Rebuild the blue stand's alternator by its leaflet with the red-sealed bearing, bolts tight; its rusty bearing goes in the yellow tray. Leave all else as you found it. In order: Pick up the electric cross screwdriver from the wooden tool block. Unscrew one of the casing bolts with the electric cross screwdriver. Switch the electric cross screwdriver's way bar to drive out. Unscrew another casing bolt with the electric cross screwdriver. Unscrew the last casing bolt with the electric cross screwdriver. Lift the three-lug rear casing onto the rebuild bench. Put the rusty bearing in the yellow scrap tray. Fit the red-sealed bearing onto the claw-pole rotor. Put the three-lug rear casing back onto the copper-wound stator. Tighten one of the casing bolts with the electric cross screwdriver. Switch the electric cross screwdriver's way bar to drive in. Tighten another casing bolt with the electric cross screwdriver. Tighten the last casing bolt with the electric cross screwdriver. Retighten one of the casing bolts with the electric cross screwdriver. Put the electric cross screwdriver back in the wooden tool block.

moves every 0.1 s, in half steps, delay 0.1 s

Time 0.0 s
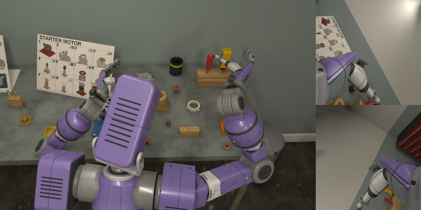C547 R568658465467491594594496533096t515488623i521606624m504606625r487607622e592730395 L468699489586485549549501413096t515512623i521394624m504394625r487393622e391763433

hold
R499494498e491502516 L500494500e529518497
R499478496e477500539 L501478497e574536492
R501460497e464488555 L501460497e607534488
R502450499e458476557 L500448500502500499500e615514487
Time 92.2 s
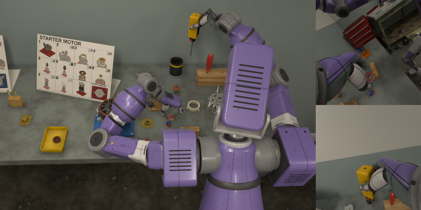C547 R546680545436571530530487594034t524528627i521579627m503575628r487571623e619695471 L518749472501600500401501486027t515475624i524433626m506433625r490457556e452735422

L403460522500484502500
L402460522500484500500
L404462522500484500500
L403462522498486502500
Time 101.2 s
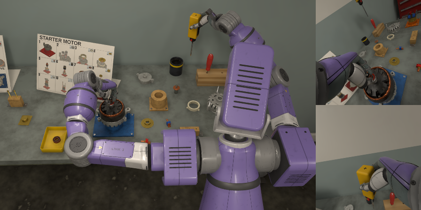C547 R546680545436571530530487594034t524528627i521579627m503575628r487571623e619695471 L452742487500600501445501417007t516464623i523442624m506443623r490460560e440707396

L500524502t500498500m500498501
L500530502t499499500i500499501r500499499
L500534502t500500501i500498501
L498536502r500500502
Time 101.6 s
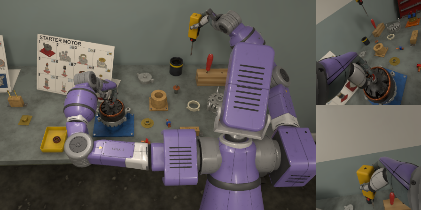C547 R546680545436571531530487594034t524528627i521579627m503575628r487571623e619695471 L452742487500600501445501417008t515465623i523443624m506441624r490459558e440707396

Lt500501501r500500503
Lm501499501
Lt500503501r500500502
Li500498501r500501502
L500526502t500501500i500499500m500499500r500500501
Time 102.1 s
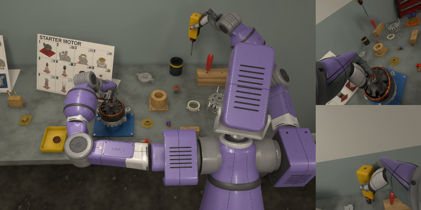C547 R546680545436571531530487594034t524528627i521579627m503575628r487571623e619695471 L452742487500600501445501417008t515464623i523442624m506441624r490459561e440707396

L500508502t500499500i500499500m499500500r500500499
L498498502t500501500m500499500
L498492502t500502500i500498500m500498500
L500490502t500502500i500498500m500497500
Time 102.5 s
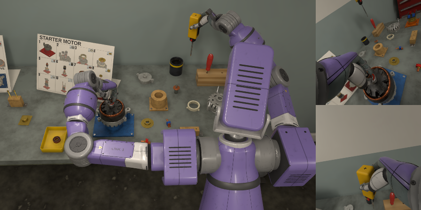C547 R546681545436571530530487594034t524528627i521579627m503575628r487571623e619695471 L452742487500600500445500417010t516465623i523441624m506441624r490459561e440708396

Lt500502500i500497500m500496500
Lt500510501i500490501m500490501r500500502
Lt500513501i500489501m500489501r500501504
Lt500510501i500491501
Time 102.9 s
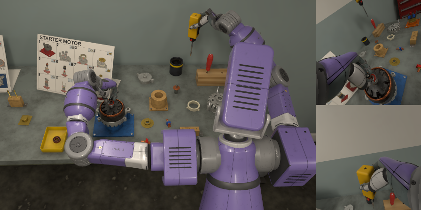C547 R546680545436571530530487594034t524528627i521579627m503575628r487571623e619695471 L452741487500600500445500417019t515470623i523437624m506435625r490459561e440708397

L500502498i500495500r500500503
L500506498r500500502
L500512500
L500518500
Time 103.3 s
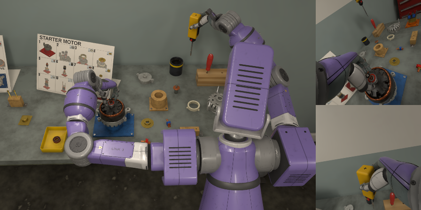C547 R546680545436571530530487594034t524528627i521579627m503575628r487571623e619695471 L452741487500600500445500417038t515480624i523427625m506427625r490460565e440708396

L500520500
L500514498
L500508500
L500502500
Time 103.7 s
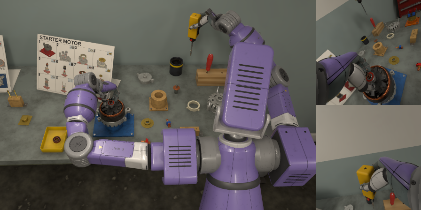C547 R546680545436571530530487594034t524528627i521579627m503575628r487571623e619695471 L452745487500600500445500417038t515480624i523427625m506427625r490460566e440707396

hold
hold
Lt500494500i500504500m500505500
hold
Lm500505500
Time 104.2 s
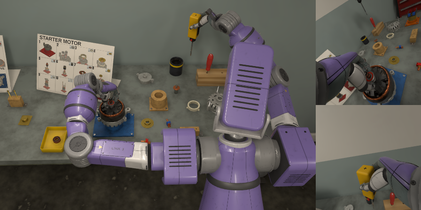C547 R546680545436571530530487594034t524528627i521579627m503575628r487571623e619695471 L452745487500600500445500417033t515477624i523429625m506429625r490460566e440707396

Lt500501500i500504500m500505500
Lt500496499i500501500m500502499
Lt501487497i500505499m500505498r500500498
Lt502478494i499508498m500508496r500500497
Lt502476493i499510497m500510496
L502496500m500511496r500500497
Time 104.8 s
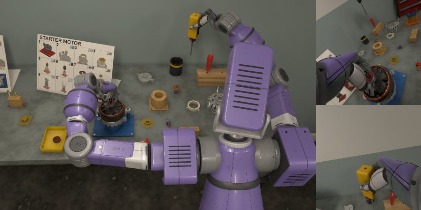C547 R546680545436571530530487594034t524528627i521579627m503575628r487571623e619695471 L452745487500600500445500417028t515474624i524431625m506433625r490460564e440707396

L502492500i499511497r500500497
L502490500
Lr500500497
hold
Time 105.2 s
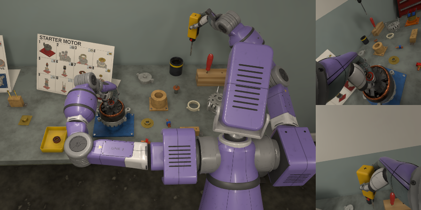C547 R545681546436571530530487594034t524528627i521579627m503575628r487571623e619695471 L452745487500600500445500417027t515474624i524432625m506433625r490460560e440707396

Li498510498r500499497
hold
Lt501488497i499505499m500505498r500500499
Lt500499500i501500500m500501500r500501501
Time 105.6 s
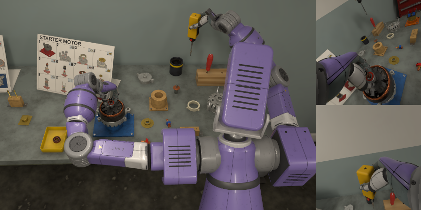C547 R546681545436571530530487594034t524528627i521579627m503575628r487571623e619695471 L452745487500600500445500417027t515475624i524432625m506433625r490459557e440707396

Lt500501500i501499500m500499500r500501502
Lt500501500i500498500m500498500
Lt500501500i500498500m500497500
Lt500502500i500497500m500497500
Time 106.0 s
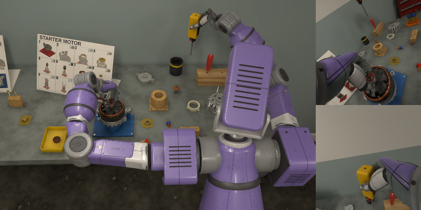C547 R546680545436571530530487594034t524528627i521579627m503575628r487571623e619695471 L452743487500600500445500417031t515477625i524430625m506431625r490460559e440707396

Lt500505500i500496500m500495500r500500503
Lr500500505
Lt500502500i499498500r500500505
Lr500500504
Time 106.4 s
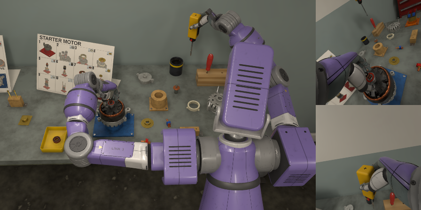C547 R546681545436571530530487594034t524528627i521579627m503575628r487571623e619695471 L452744487500600500445500417040t515481625i524426625m506426625r490460563e440707396

L500492500
L500474500
L500450500
L500430500
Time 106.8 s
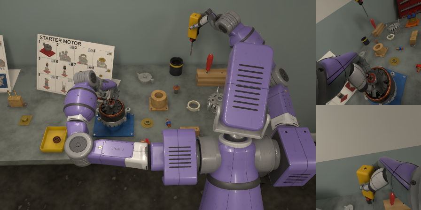C547 R546681545436571530530487594034t524528627i521579627m503575628r487571623e619695471 L452740487500600500445500417040t515481625i524426625m506426625r490460566e440708397

L500438498
L500466498
hold
L500500500
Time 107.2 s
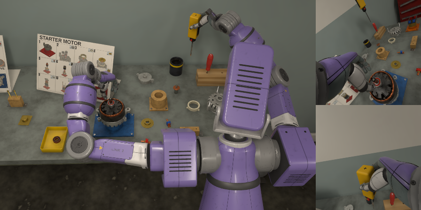C547 R546681545436571530530487594034t524528627i521579627m503575628r487571623e619695471 L452730487500600500445500417040t515481625i524426625m506426625r490460566e441711401

hold
Lt500502500i500497500m500499500
Lt500515501i500482499m500490500r500500506
Lt499533497i499468495m499473497r498491529
Lt500546487i498453484m498457489r497453548
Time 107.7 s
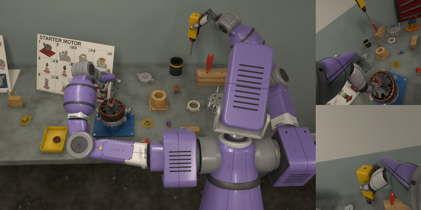C547 R546680545436571530530487594034t524528627i521579627m503575628r487571623e619695471 L452731487500600500445500417056t515489625i524415625m506420626r490461570e441711401

Lt500540482i497465485m498460486r496419534
Lt499524485i498477486r498424510
Lt501510492m499485491r502454491
Lt501504496i500496497r502482492
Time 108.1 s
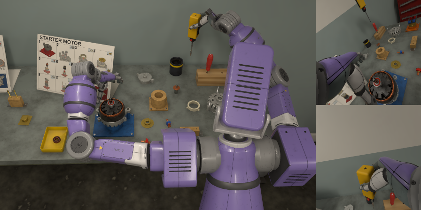C547 R546681545436571530530487594034t524528627i521579627m503575628r487571623e619695471 L452731487500600500445500417096t514534609i521373609m504376612r486381611e441711401

Lr501492496
L509486502t500497502i500502502m500501501r500500502
L522462506500502500500t500493505i500504503m500503502
L550462512502502500500t500498502i500502502m500502502r500502502
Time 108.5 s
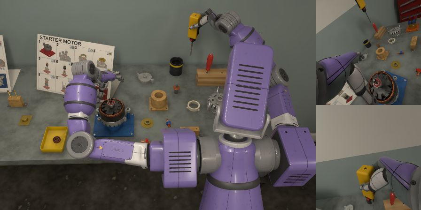C547 R546680545436571530530487594034t524528627i521579627m503575628r487571623e619695471 L453729487500600500444500417096t515535608i521372608m504371609r488371607e441711402

L578492521502504500500t500496503i500502502m500501501r500501501e506510529
L601520526502504498500t500486508i500508505m500505502r500501500e507518525
L606528527t500499500i500501500m500501500
L606530527502502498500t500493504i500505503m500503502
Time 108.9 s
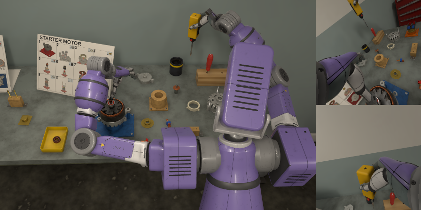C547 R546680545436571530530487594034t524528627i521579627m503575628r487571623e619695471 L470728491501600501442501418096t515525614i521377612m504375611r488374608e442714408

L608530527504504497500t500508496i500497499m500499501
L606528527t500500501i500501501m500500501
L606528527504504497500t500507496i500497498m500499500
L606528527i500498499
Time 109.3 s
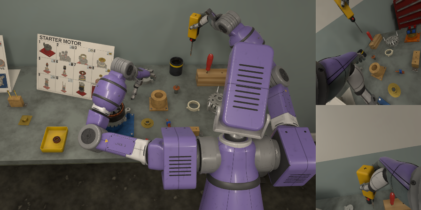C547 R546681545436571530530487594034t524528627i521579627m503575628r487571623e619695471 L492734497502600502441503419096t515528613i521377612m504375612r488374608e446721418

L608528527502504498500
L608528527
L608530527504504499500
L604528527
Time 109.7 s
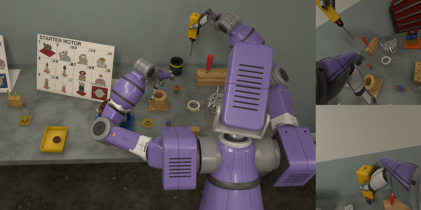C547 R546681545436571530530487594034t524528627i521579627m503575628r487571623e619695471 L514740503503600503439504421096t515532611i521375611m504374612r488374608e455728431

L606530527504504497500
L603528525e558520553
L608530527502504498500e562518552
L606528527504504499500
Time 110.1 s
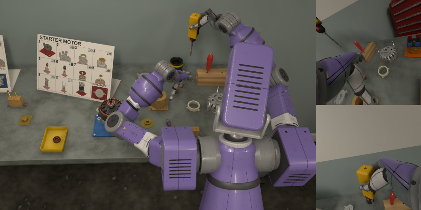C547 R546681545436571530530487594034t524528627i521579627m503575628r487571623e619695471 L538747509504600504437506422096t515532611i521375611m504374612r488374608e470734446

L605528525
L605528525504502497500
L606528527504504497500
L604528527
